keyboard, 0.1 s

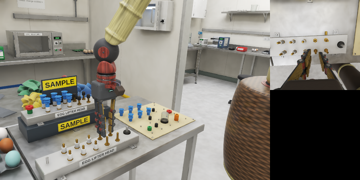R -86 367 674, 0 100 0, 75 0 66, 27. Base. Camera 1319, 1 31 95, 100 -5 0

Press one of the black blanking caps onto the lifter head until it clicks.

> d16 f1 w16
